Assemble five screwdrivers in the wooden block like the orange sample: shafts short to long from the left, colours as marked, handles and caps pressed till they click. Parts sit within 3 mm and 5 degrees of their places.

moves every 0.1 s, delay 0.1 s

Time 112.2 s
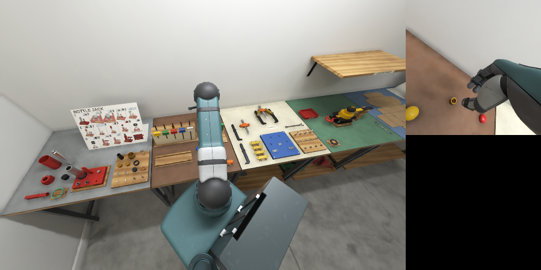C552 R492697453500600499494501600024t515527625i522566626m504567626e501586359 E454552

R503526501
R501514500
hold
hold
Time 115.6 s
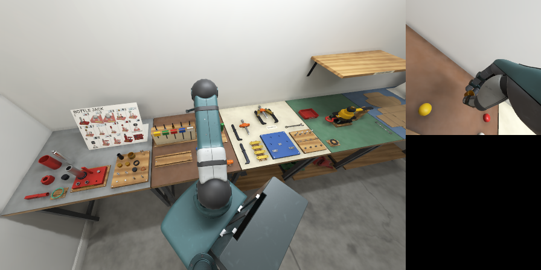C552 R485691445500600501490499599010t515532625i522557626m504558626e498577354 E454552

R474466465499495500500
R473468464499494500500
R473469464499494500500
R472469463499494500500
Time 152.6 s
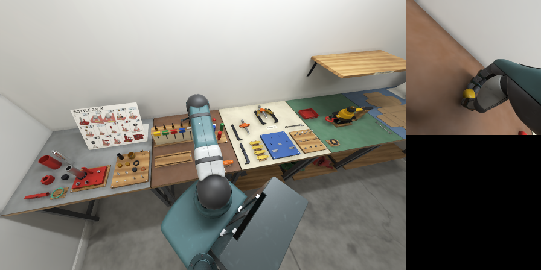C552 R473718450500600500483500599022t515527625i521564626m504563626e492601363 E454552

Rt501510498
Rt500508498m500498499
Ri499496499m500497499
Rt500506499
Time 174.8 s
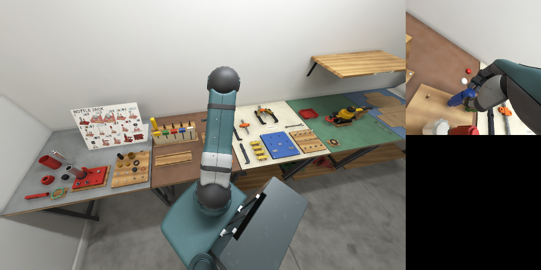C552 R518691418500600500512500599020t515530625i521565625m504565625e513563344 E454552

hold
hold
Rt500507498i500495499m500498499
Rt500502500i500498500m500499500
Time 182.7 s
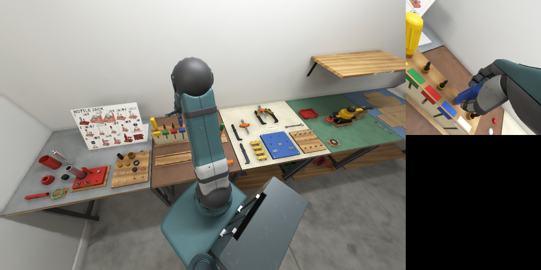C552 R459666409500600500469500595034t515522624i521571626m504571626e491549326 E454552

hold
R500483500t500498500i500502500m500502500
R500467500
R501465498
R501471498
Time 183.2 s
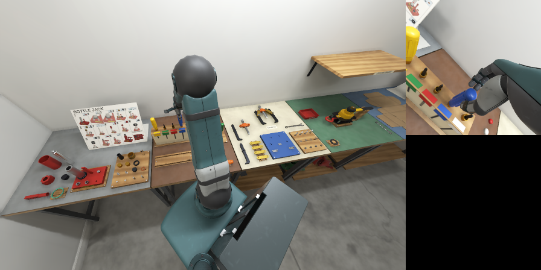C552 R459657409500600500469500595037t515521624i521572626m504573626e492547321 E454552

R500483500
R500494500
hold
Rt500507500i500493500m500493500
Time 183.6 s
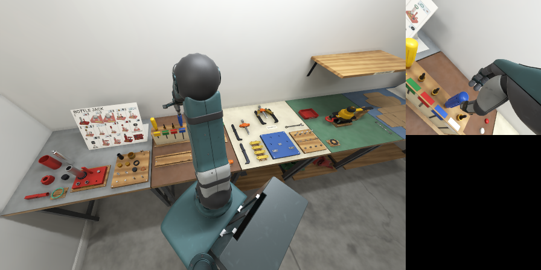C552 R459650409500600500469500595037t515521624i521573626m504573626e494544317 E454552

Rt500513500i500487500m500487500
Ri500487500m500487500
Rt500510500i500493500m500494500
Rt500504500i500495500m500495500
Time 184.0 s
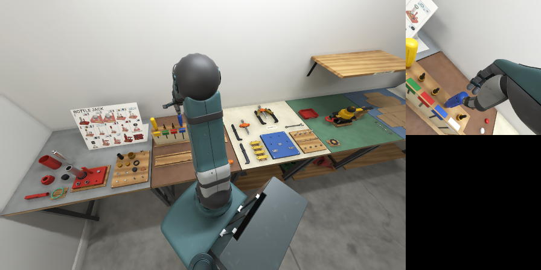C552 R459651409500600500469500595012t515533625i521560626m504560626e494544317 E454552

Ri500498500m500499500
Rt501509497i500492497m500494498
Rt500502500i500499500m500499500
R500501500i500501500
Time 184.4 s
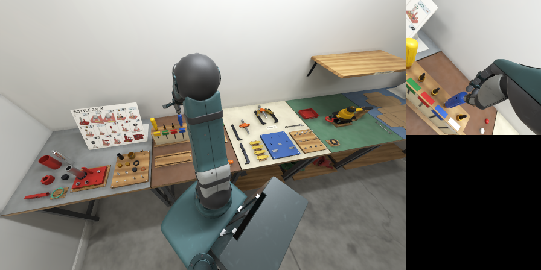C552 R459651409500600500469500595002t515538623i521555624m504556625e494544317 E454552

R500507500m500501500
R500512500
R500514500
R500513500
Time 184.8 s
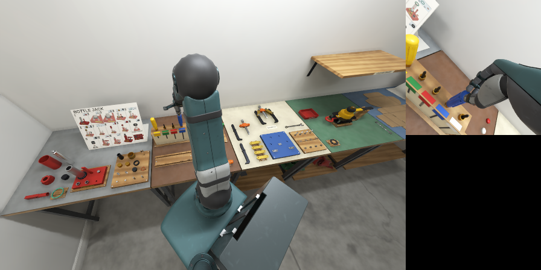C552 R459654409500600500469500595005t515537625i521557625m504556625e493545318 E454552

R500515499m500502502
R500518498m500503503
R501518498m500504504
Rm500505505
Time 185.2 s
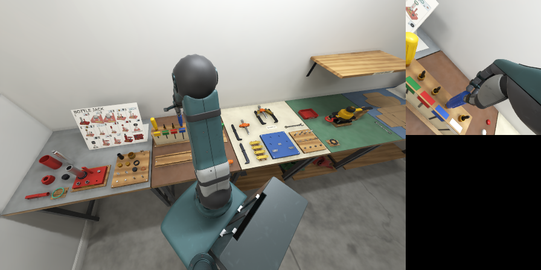C552 R459655410499600502469498595005t515536625i521557625m504554622e493546321 E454552

Rm500506505
hold
R500516498t500497499i500504500m500512506
R500504498t500496499m500513506
R503493498t500493499i500506500m499518506
R518490502499504500500t500488500i500510500m499524505
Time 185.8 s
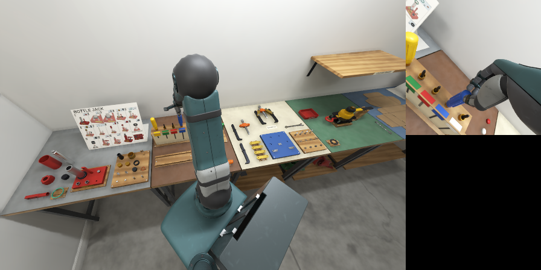C552 R460654409500600500469500595012t515533624i521561625m505560625e493545319 E454552

R536493505500508500500t500491500m500510499
R546504507500510500500m500499497
R549514509500510500500
R549518509500510500500t500500501m500495499
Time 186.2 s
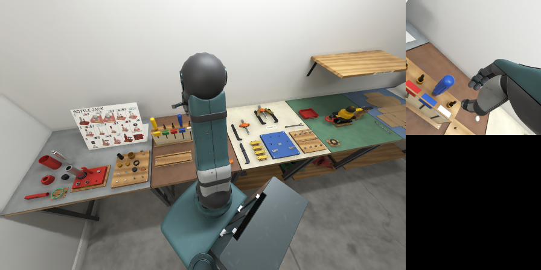C552 R475654411500600500480500598033t515524624i521570625m504573626e497544318 E454552

R550519509500510500500
R551520508500510500500m500499500
R551520508500510500500
R550520508500510500500
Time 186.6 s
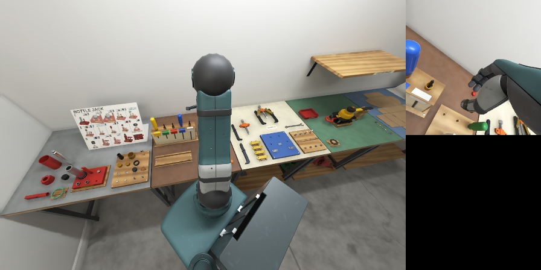C552 R496663415500600500496500600031t515524625i521570625m504570625e503547324 E454552

R550520508500510500500
R550521508501510499500
R550522508501509499500
R547523507500509499500
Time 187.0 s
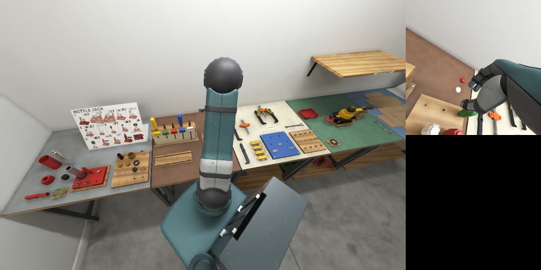C552 R519673419500600500513500599031t515524625i521570625m504570625e512553333 E454552

R542523507500508500500
R532522505500506500500
R520519502500503500500
R510510501
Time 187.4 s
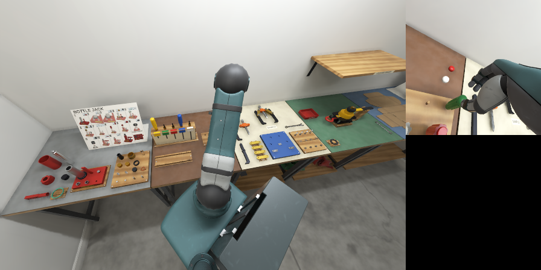C552 R532682421499600499522501598031t515524625i521570625m504570625e518559339 E454552

R504503500
R501500499501500500500
hold
R500500500500500500500
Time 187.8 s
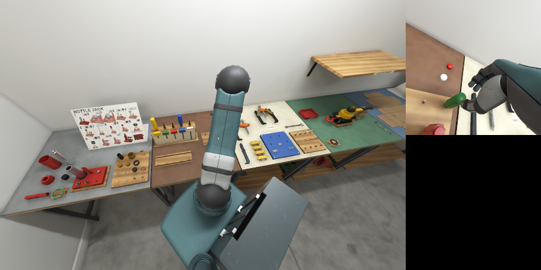C552 R534683421500600500522500597031t515524625i521570625m504570625e519561340 E454552

R500502500
R500512500
R500523499
R500529500
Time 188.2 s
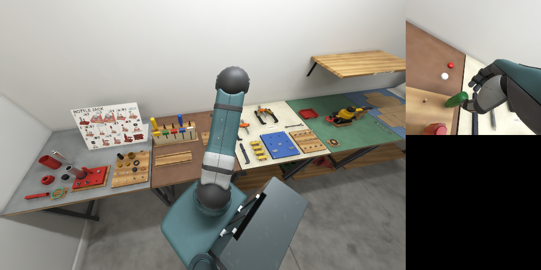C552 R534687421500600500522500597031t515524625i521570625m504570625e519562342 E454552

R500530500
R500525500
R500518500
R500509500
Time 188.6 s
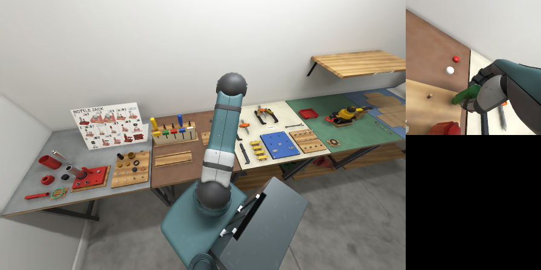C552 R534699421500600500522500597031t515524625i521570625m504570625e521570348 E454552

hold
R500500499
Rt500506500i500496500m500495500
hold
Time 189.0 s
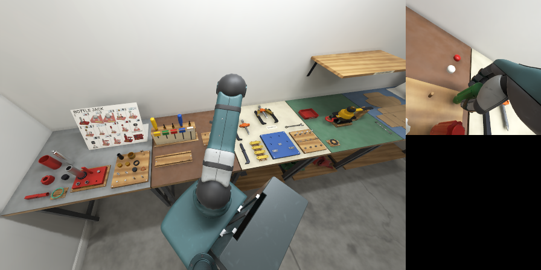C552 R534700421500600500522500597031t515524625i521570625m504570625e521571349 E454552

Rt500506500i500496500m500495500
Rt500502500i500495500m500495500
Ri500499500m500499500
Rt501511496i500494498m500497498
Rt502522493i499489496m500495497
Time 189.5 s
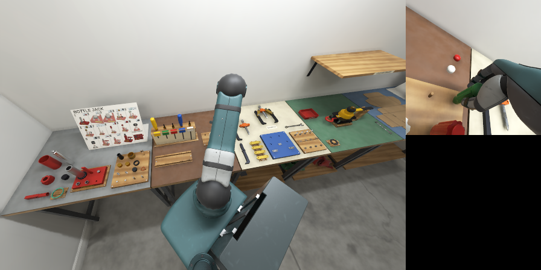C552 R534700421500600500522500597022t515527625i521566626m504564626e521571349 E454552

Rt502527490i499484495m500492497
Rt502525491i499484495m501491497
Rt501518495i500488497m501493498
Rt501516495
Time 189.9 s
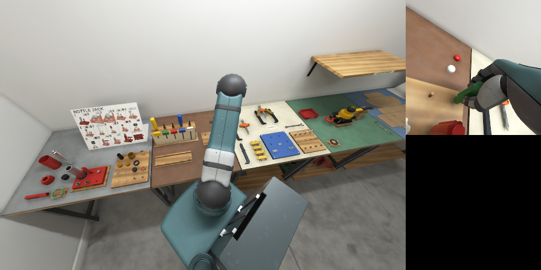C552 R534700421500600500522500597019t515531624i521566625m504565625e521571349 E454552

Ri499489497
Rt502517494
R500498500
R500486500
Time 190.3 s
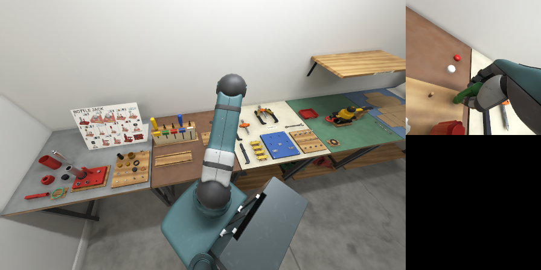C552 R534700421500600500522500597020t515530624i521565625m504564625e521571349 E454552

R500473500
R500460500
R499451500t502520494i500487496m500493497
R495448499t502522492i500486495m500492496
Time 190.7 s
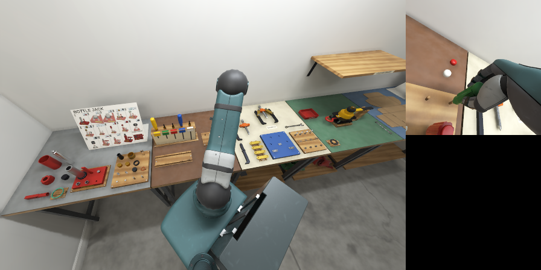C552 R534689421500600500522500597020t515530624i521565625m504564625e520564343 E454552

R491449498500498500500t502525491i499484494m500491496
R485451498499497500500
R478453497499496500500
R470458495500494500500
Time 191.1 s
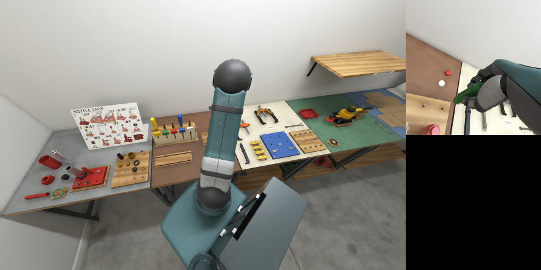C552 R529664420500600500519500598019t515530624i521565625m503564625e514549327 E454552

R463463494500493500500
R458469493500492500500
R455475493499491500500
R452479492499490500500
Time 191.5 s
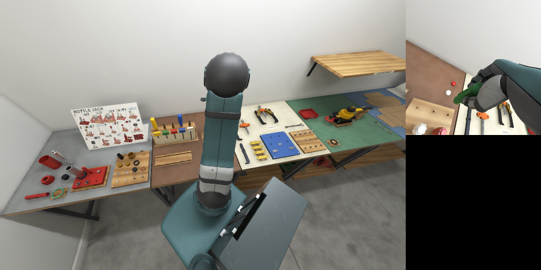C552 R515650418500600501510499600019t515530624i521565625m503564625e509544319 E454552

R450482492500490500500
R448483492500490501500
R448483492500490501500
R448483492500489500500
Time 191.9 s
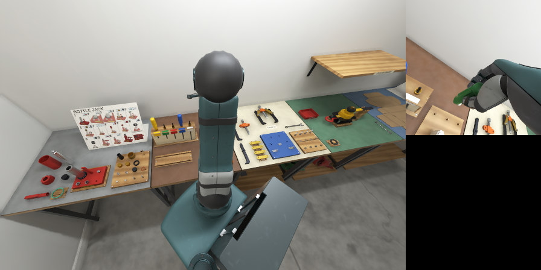C552 R494642414500600500494500600019t515530624i521565625m503564625e504541312 E454552

R448483492500489500500
R448484492500489500500
R448484491500490501500
R448484491500490501500
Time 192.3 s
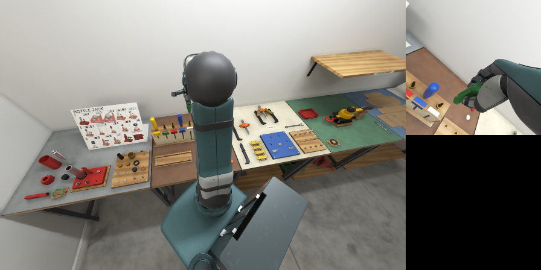C552 R473634411501600500477500597019t515530624i521565625m503564625e500540308 E454552

R448485491500489500500
R447490491500489500500
R447498491499490501500
R451512491500491501500
